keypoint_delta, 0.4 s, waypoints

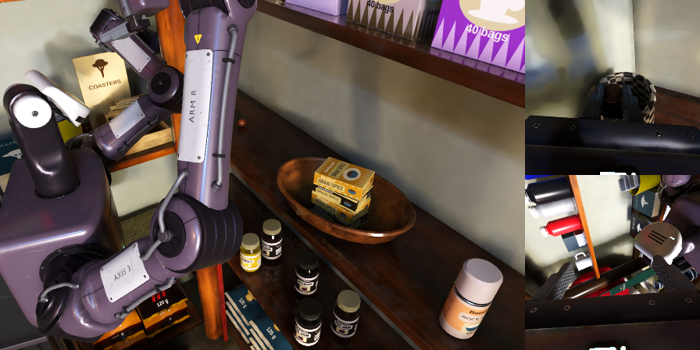R -241 111 604, -78 41 48, 26 90 -34, 110. L -323 374 1294, 33 28 90, 88 26 -40, 23. Camera 616, 0 58 81, 100 0 0

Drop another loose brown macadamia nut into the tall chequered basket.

R500500501499500499499500499 L510510546505513486546532472
